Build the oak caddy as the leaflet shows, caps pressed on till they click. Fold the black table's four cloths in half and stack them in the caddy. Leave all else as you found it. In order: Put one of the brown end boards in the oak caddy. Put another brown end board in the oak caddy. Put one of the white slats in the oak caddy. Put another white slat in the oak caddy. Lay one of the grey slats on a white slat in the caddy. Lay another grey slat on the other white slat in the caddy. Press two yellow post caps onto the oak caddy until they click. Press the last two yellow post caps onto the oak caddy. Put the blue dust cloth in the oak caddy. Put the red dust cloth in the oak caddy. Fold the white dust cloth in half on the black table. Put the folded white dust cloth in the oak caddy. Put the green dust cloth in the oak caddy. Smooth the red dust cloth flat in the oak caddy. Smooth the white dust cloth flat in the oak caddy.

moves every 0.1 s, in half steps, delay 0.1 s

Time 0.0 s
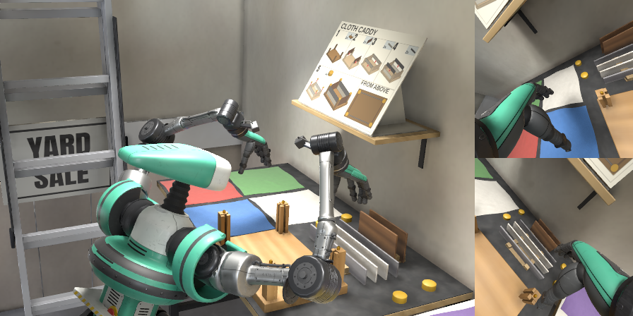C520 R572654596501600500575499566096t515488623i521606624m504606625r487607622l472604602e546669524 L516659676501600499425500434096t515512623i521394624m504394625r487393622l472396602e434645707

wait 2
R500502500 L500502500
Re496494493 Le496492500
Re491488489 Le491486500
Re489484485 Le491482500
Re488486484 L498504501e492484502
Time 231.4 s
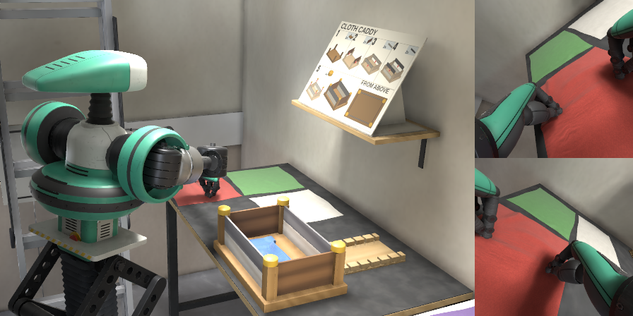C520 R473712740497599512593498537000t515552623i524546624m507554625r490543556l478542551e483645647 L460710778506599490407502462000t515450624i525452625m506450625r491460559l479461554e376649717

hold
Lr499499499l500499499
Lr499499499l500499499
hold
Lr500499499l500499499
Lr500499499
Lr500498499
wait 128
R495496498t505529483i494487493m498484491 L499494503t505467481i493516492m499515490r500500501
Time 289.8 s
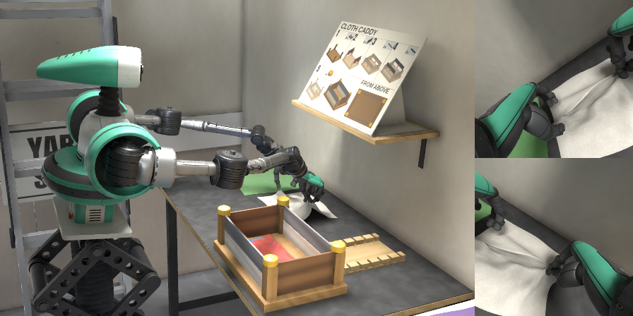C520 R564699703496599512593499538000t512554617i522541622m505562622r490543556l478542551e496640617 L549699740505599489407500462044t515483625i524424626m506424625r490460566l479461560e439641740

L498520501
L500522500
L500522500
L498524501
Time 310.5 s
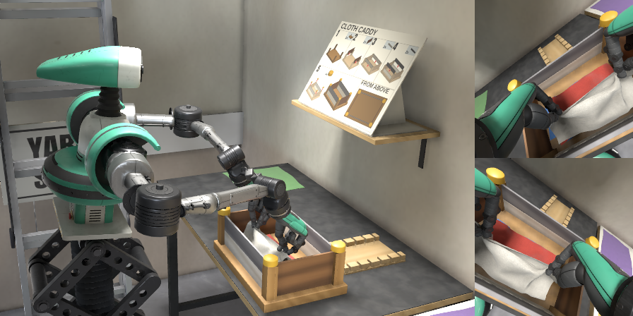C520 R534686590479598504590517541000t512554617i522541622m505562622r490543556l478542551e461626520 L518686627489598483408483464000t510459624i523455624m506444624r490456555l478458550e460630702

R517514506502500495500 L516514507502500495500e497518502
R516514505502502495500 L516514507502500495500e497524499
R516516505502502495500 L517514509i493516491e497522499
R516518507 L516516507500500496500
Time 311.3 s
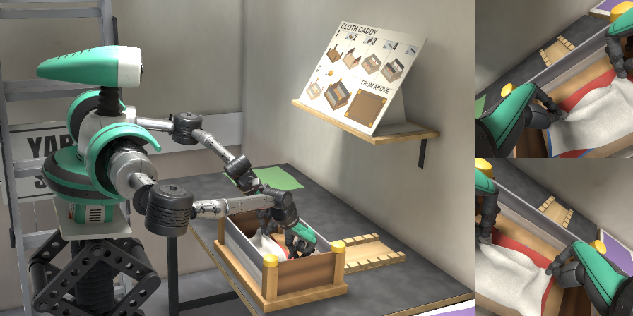C520 R542694593485599506591511540000t512554618i522542623m505561623r490542558l478541553e466627523 L525693630494599485408489463000t510459624i523456624m507443624r490456555l478458550e460636701

Rt503494503m500496500 Lr500500501l501500501
hold
Rt503490503i501508502m500495501
Rt503484502i502514501m500502500
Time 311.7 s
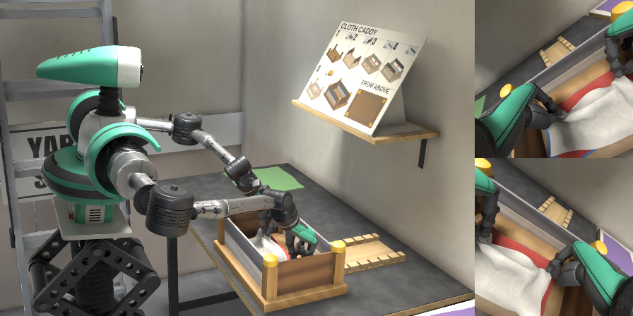C520 R542694594485599506591511540000t512548622i523547624m506560625r490541566l479539560e466627523 L525693630495599485408490463000t509459624i523456624m506443624r490457556l478458550e460636701

Rt503479502i501515501m500508500
Rt501484500i500516500m500511500
Rt500490500
hold
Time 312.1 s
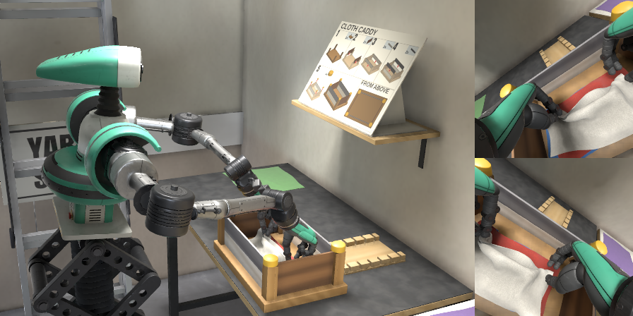C520 R542694594485599506591511540021t515529624i524563625m506566625r490541566l479539560e466627523 L526693630495599485408490463000t509459624i523456624m506443624r490457556l478458551e460636701

hold
hold
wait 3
R499500503
R499500503503500501500
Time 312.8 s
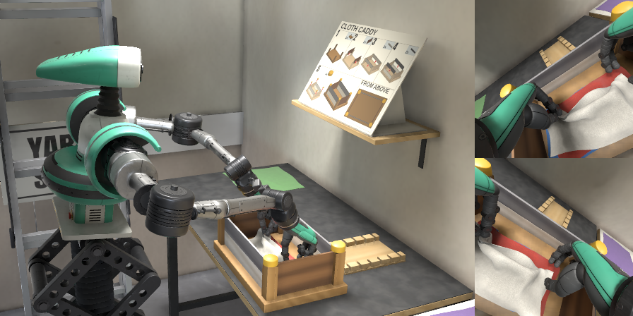C520 R542694594485599506591511540030t515524624i524570625m506569626r490541566l479539560e466627523 L526693630495599485408490463000t509459624i523456624m506443624r490457556l478458551e460636701

R497500504506500499500
R496500505508502498500
R495500507509502500500
R495500507511502499500
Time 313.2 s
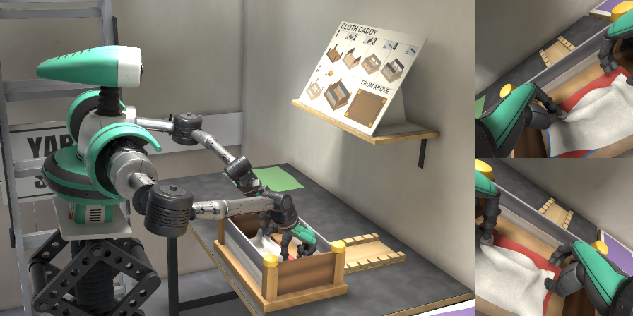C520 R541694595486598510591509540030t515524624i524570625m506569626r490541566l479539560e465627522 L526693630495599485408490463000t509459624i523456624m506443624r490457556l478458551e460636701

R497502506511502499500
R496504505509500500500
R496508505506500499500
R496510505506500499500
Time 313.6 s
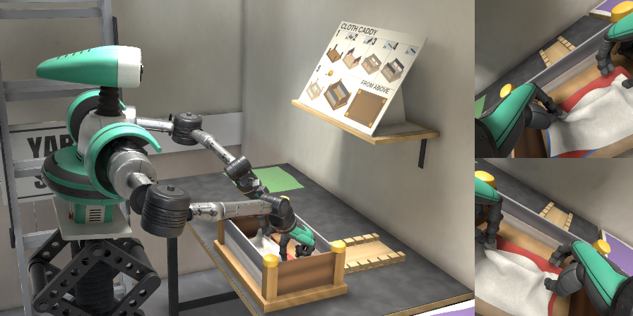C520 R541695596487598517591505540030t515524624i524570625m506569626r490541566l479539560e464627522 L525693630495599485408490463000t509459624i523456624m506443624r490457556l478458551e460636701

R496510505
R497508504502502499500
R499508503
R499510503502500499500
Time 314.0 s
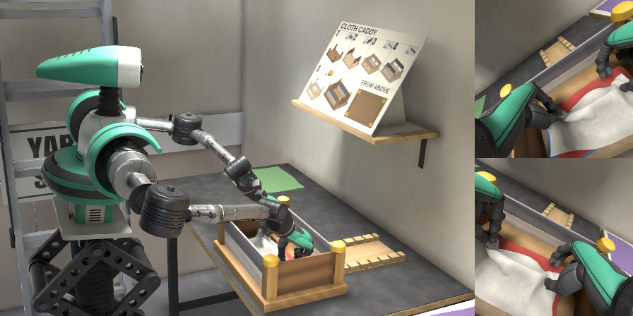C520 R540697597487597520592504540030t515524624i524570625m506569626r490541566l479539560e464627521 L526693630495599485408490463000t509459624i523456624m506443624r490457556l478458551e460636701

R497510504
R497510502502500499500
R498508501503500498500
R498506501
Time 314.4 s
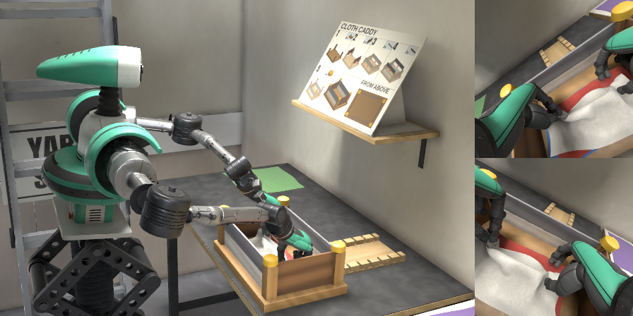C520 R540699598488597522592503540030t515524624i524570625m506569626r490541566l479539560e464627522 L526693630495599485408490463000t509459624i523456624m506443624r490457556l478458551e460636701

R498504501
R499504503
hold
hold
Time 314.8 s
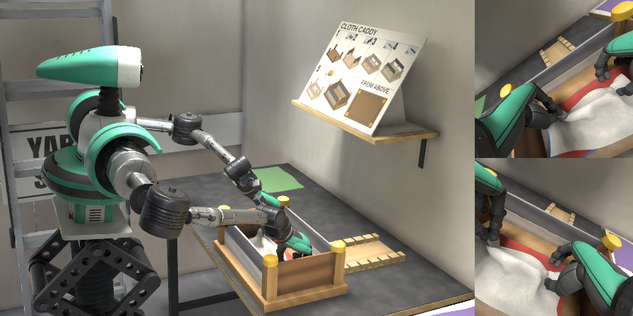C520 R539700598488597523592502540030t515524624i524570625m506569626r490541566l479539560e464628522 L525693630495599485408490463000t509459624i523456624m506443624r490457556l478458551e460636701

hold
R497502502t500505500i500495500m500495500
R495504503
R495504503t500505500i500495500m500494500
Rt500504500i500495500m500494500
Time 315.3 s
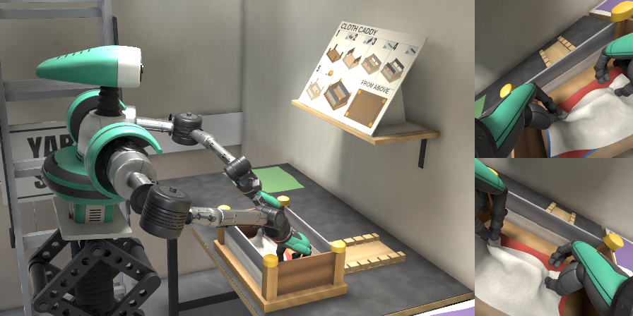C520 R539701599488597523592502540023t515527624i524566625m506566626r490541566l479539560e464628522 L525693630495599485408490463000t509459624i523456624m506443624r490457556l478458551e460636701

Rt500504500i500495500m500494500
Rt500504500i500494500m500494500
Rt500504500i500494500m500494500
Rt500504500i500494500m500494500
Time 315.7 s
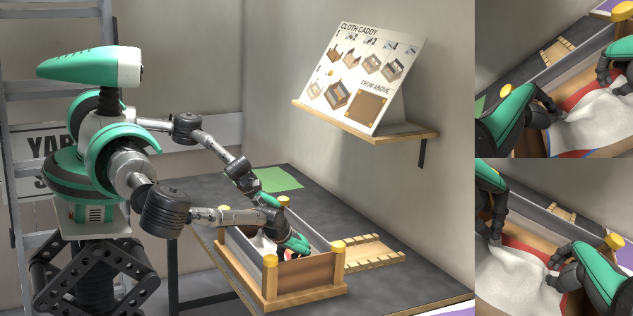C520 R539701599488597523592502540012t515532624i524560626m506559626r490541566l479539560e464628522 L525693630495599485408490463000t509459624i523456624m506443624r490457556l478458551e460636701

Rt500504500i500494500m500494500
Rt500505500i499494500m500494500
Rt500505500i499494499m500494499
Rt500506500i500493498m500494499
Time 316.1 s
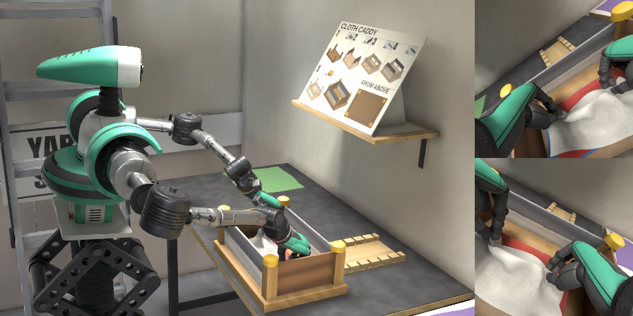C520 R539701599488597523592502540001t515536625i524553626m506552626r490541566l479539560e464628522 L526693630495599485408490463000t509459624i523456624m506443624r490457556l478458551e460636701

Rt500506500
Rt500505499i499498500m500497499
Rt501520492i496492497m499490494r500500499l500501498
Rt504534483i494484493m498483489r500500497l501500497
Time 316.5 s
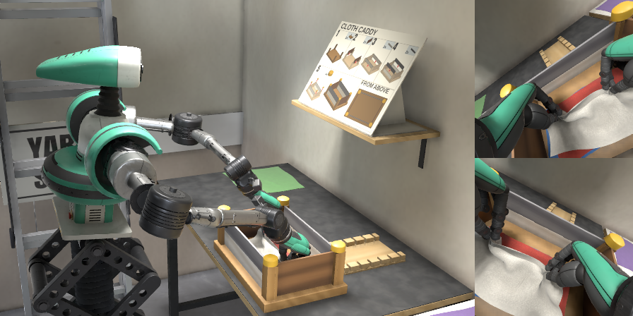C520 R539701599488597523592502540000t515537626i525550626m507550627r490541566l479539560e464628522 L525693630495599485408490463000t509459624i523456624m506443624r490457556l478458551e460636701

Rt506544475i493479489m497478485l501500497
Rr500500497l501500497
Rt506543476m497479486r500500497
Ri493480490l500500498
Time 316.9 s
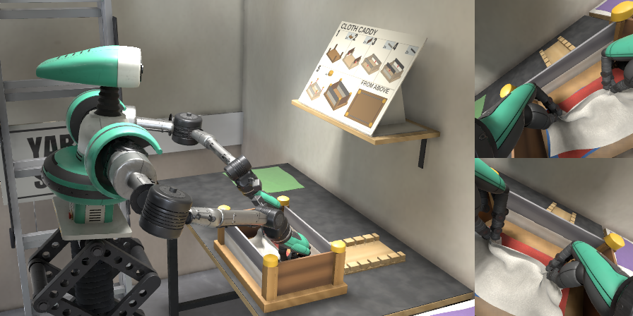C520 R539701599488597523592502540000t515538625i524549625m506549626r490541563l479539557e464628522 L525693630495599485408490463000t509459624i523456624m506443624r490457556l478458551e460636701

Rr500500497l500500498
Rl500501498
Rt506543476m497479486r500501497l500501498
Rl500501498
Rr499501498
R499498498r499501498l500501499
